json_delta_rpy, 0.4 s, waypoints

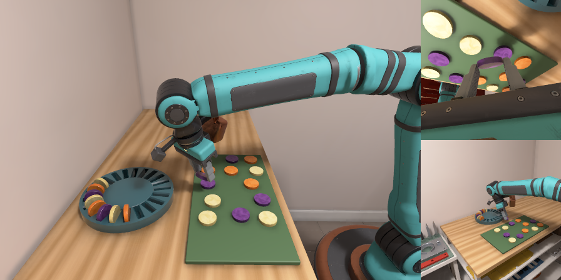R 744 -14 91, -26 -22 -94, 66 -76 0, 43. Base. Camera 757 515 455, -5 -89 -45, -100 5 1

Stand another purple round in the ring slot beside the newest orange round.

{"arm": {"position": {"x": 82.5, "y": 36.0, "z": 13.2}, "rotation": {"roll": 18.2, "pitch": -20.1, "yaw": -9.4}, "grip": 0.36}}
